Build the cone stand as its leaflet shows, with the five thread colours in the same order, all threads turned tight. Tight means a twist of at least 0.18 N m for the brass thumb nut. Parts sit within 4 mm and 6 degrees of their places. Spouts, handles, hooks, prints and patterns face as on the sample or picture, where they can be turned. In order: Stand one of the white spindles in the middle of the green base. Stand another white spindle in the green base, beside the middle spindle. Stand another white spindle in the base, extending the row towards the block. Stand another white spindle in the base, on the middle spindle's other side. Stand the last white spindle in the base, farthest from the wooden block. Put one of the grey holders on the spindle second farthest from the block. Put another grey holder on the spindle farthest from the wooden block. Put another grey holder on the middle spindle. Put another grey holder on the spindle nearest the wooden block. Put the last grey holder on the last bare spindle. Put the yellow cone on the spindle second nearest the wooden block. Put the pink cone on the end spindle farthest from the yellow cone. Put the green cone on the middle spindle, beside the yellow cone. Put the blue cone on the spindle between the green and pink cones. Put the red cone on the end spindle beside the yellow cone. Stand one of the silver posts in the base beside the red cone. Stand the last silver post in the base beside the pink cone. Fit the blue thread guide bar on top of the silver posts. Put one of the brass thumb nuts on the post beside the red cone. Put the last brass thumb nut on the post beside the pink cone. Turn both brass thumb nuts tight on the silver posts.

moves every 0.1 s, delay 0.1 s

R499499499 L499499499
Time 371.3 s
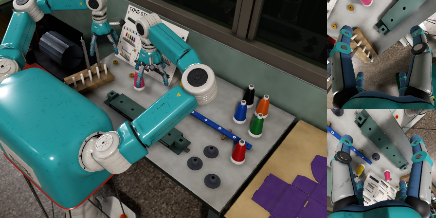C546 R492690476500600500423500564126t500427623i572500623m500572623r428500623e529648416 L438697533499600500577500437126t500573623i573500623m500427623r427500623e367654540

R499496499e502505503 L499496499
R499488499e504509507 L499488499e502502503
R499480499e503506509 L499480499e504501504
R499476499e501502509 L499476500e505496503
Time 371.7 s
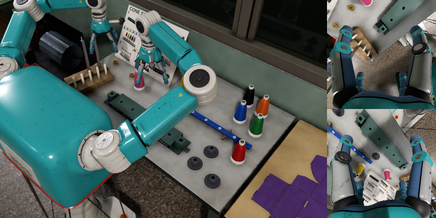C546 R492685476500600500423500564126t500427623i572500623m500572623r428500623e530650418 L438692533499600500577500436126t500573623i573500623m500427623r427500623e368654541

R499475499e500499508 L499475499e504492502
R500478499e500497507 L499478499e504491502
R499483500e500497506 L500483499e503491502
R499491500e500502505 L500491500e502497502
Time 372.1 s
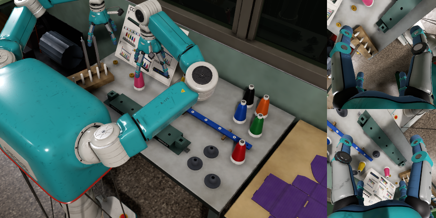C546 R492676476500600500423500564126t500427623i572500623m500572623r428500623e530649422 L438683533499600500577500436126t500573623i573500623m500427623r427500623e369650541

Re500505503 Le500502502
hold
hold
hold
hold
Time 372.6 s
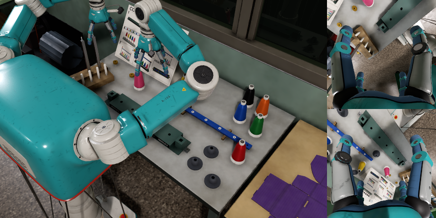C546 R492676476500600500423500564126t500427623i572500623m500572623r428500623e530650423 L438683533499600500577500436126t500573623i573500623m500427623r427500623e370650542

hold
R500499501501500500500
R502501504503500499500
R503503507505499498500
R504504510507499498500
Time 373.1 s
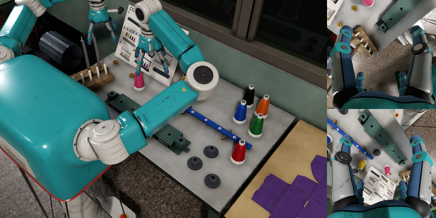C546 R493677479502600504423498563126t500427623i572500623m500572623r428500623e531651422 L438683533499600500577500436126t500573623i573500623m500427623r427500623e370650542

R506505513509499498500
R508505516510499497500
R510506519512498495500
R511506522514497494500
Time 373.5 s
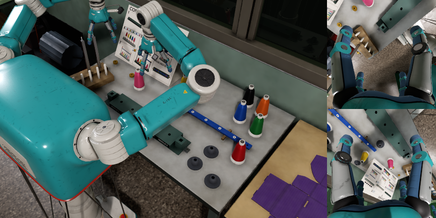C546 R496680486506598519421493561126t500427623i572500623m500572623r428500623e532654421 L438683533499600500577500436126t500573623i573500623m500427623r427500623e370650542

R513504524515496493500e504504495
R514503525516495492500e505504493
R515501526518494490500
R516499527519492488500
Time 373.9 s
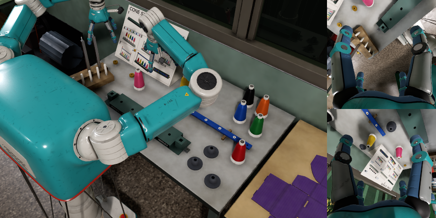C546 R503682498515589543416489553126t500427623i572500623m500572623r428500623e534656419 L438683533499600500577500436126t500573623i573500623m500427623r427500623e370650542

R516495527520491486500
R514493526521489484500
R512490525521487482500
R509487522520486480500
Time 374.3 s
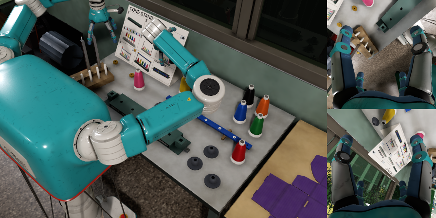C546 R509679511524566571406496535126t500427623i572500623m500572623r428500623e536660416 L438683533499600500577500436126t500573623i573500623m500427623r427500623e370650542

R506483520521484478500
R501479517522483476500
R498474512523483475500
R495467506524482477500e508504483
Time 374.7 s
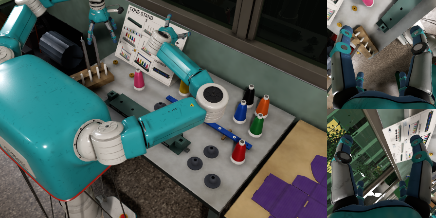C546 R511669520521531593404523514126t500427623i572500623m500572623r428500623e539665411 L438683533499600500577500436126t500573623i573500623m500427623r427500623e370650542

R493461500524481480500e509498479
R492459493522481483500e508496478
R491462487520480485500e508496476
R489467482516479485500e507495475
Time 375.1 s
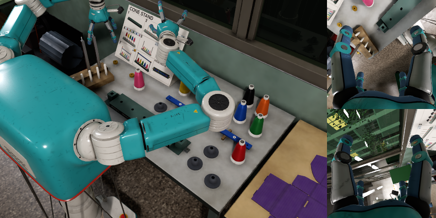C546 R507652518496496600411546498126t500427623i572500623m500572623r428500623e542663401 L438683533499600500577500436126t500573623i573500623m500427623r427500623e370650542

R487475477512479484500e506495475
R486485473508479482500e505493474
R486494470505479481500
R487505467501480480500
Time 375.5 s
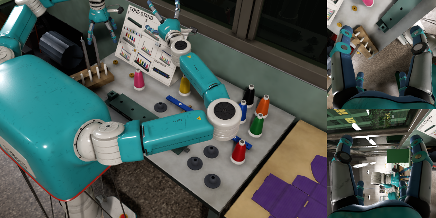C546 R501646506463489592431569480126t500427623i572500623m500572623r428500623e545659390 L438682533499600500577500436126t500573623i573500623m500427623r427500623e370650542

R491515466496481478500e502492474
R495522465492483477500e501494475
R502530464489485477500e500494476
R508533463487487477500e499493476
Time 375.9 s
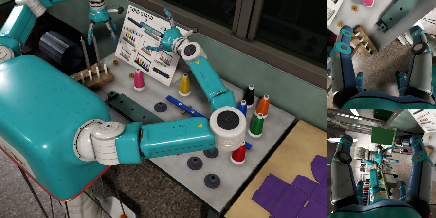C546 R499656491441514579465584459126t500427623i572500623m500572623r428500623e545656379 L438683533499600500577500436126t500573623i573500623m500427623r427500623e370650542

R514536462484489477500e498492478
R520537460482492478500e497492478
R525535459480494479500e497493479
R529534457479497480500e496493480
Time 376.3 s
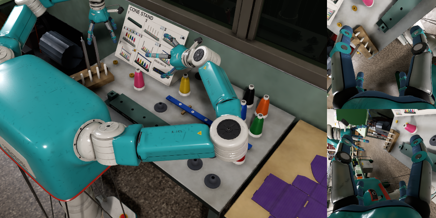C546 R508673474443553563499576435126t500427623i572500623m500572623r428500623e544653369 L438683533499600500577500436126t500573623i573500623m500427623r427500623e370650542

R533530457479499480500e496494481
R534525457479500481500e496495483
R535521457480502483500e495494484
R534517457480504484500e495495484
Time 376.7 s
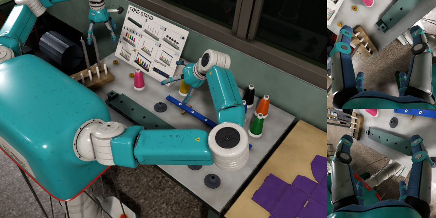C546 R524687455463583542516550415126t500427623i572500623m500572623r428500623e542650360 L438683533499600500577500436126t500573623i573500623m500427623r427500623e370650542

R532512458481505486500
R530508460483505487500
R527504463484505488500
R523502466486505490500
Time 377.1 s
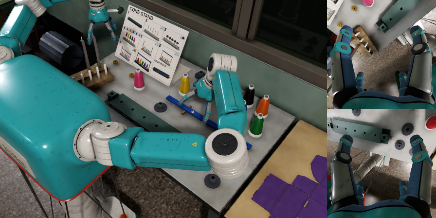C546 R538691437484597520516523404126t500427623i572500623m500572623r428500623e540648355 L438683533499600500577500436126t500573623i573500623m500427623r427500623e370650542

R520500469488506491500
R517498473489505492500
R513497478491504494500
R510498483493503495500
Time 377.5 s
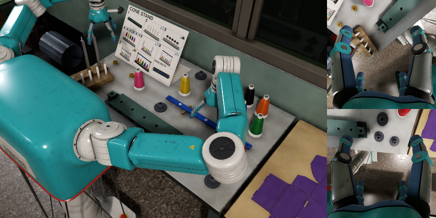C546 R546691425496600505510505401126t500427623i572500623m500572623r428500623e538646351 L438683533499600500577500436126t500573623i573500623m500427623r427500623e370650542

R507498487495503496500
R503498492497502498500
R501498497
hold
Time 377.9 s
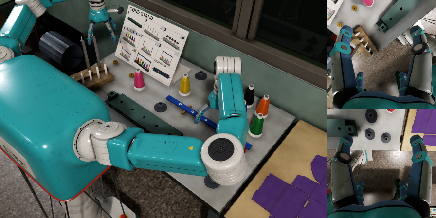C546 R549691421500600500507500400126t500427623i572500623m500572623r428500623e538646350 L438683533499600500577500436126t500573623i573500623m500427623r427500623e370650542

R499499500
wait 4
R499498499
hold
hold
R499498499
hold
L496503500500499500500t500493500i493500500m500507500r507500500
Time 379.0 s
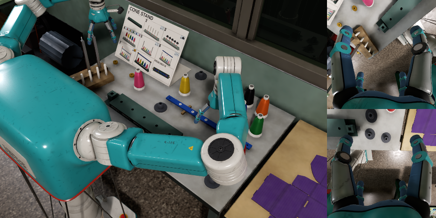C546 R548691421500600500507500400126t500427623i572500623m500572623r428500623e538646350 L438683533499600500577500436126t500573623i573500623m500427623r427500623e370650542

L486514502500498500500t500488500i488500500m500512500r512500500e481500502
L476525505500495500500t500489500i489500500m500511500r511500500e469503503
L469533507500491500500t500491500i489500500m500511500r511500500e464510503
L466538508500489500500t500494500i489500500m500511500r511500500
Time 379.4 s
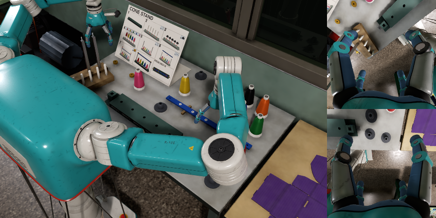C546 R548691421500600500507500400126t500427623i572500623m500572623r428500623e538646350 L431691534499600500581500441109t500561623i561500623m500439623r439500623e359652543

L466540508500488500500t500495500i489500500m500511500r511500500
L465540509501488499500t500495500i489500500m500511500r511500500
L465540509501487499500t500494500i489500500m500511500r511500500
L465539508500487500500t500493500i489500500m500511500r511500500
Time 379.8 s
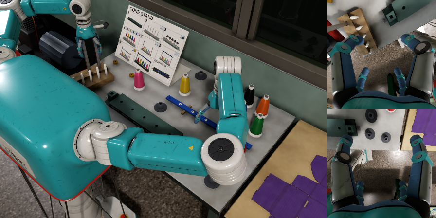C546 R548691421500600500507500400126t500427623i572500623m500572623r428500623e538646350 L416709538500600500590500457089t500554624i548500624m500452624r452500624e341659541

L465539508500488500500t500492500i489500500m500511500r511500500
L465539509500488500500t500491500i488500500m500512500r512500500
L465539508500488500500t500491500i488500500m500512500r512500500
L467537507500489500500t500489500i487500500m500513500r513500500
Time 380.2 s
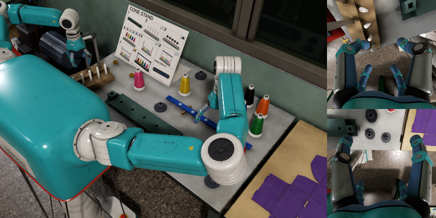C546 R548691421500600500507500400126t500427623i572500623m500572623r428500623e538646350 L400727542500600500597500475066t500544624i535500624m500465624r465500624e327662537

L472530506500493500500t500488500i494500500m500506500r506500500
L479521505500496500500t500487499i494500499m500506499r506500499
L489510502t500487499i496500499m500504499r504500499
Lt500494498i488500496m500513496r512500496
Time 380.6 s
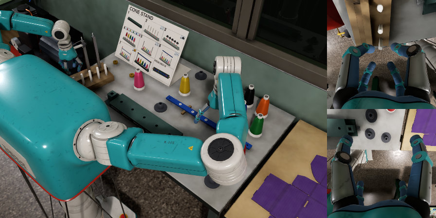C546 R548691421500600500507500400126t500427623i572500623m500572623r428500623e538646350 L390739544500600500599500484042t500529623i526500623m500474623r474500623e321664534

Lt500499500i499500500m500502500r501500500
Lt500495499i494500498m500506498r506500498
Lt500485494i483500491m500517491r517500491
Lt500499501i501500501m500498501r499500501
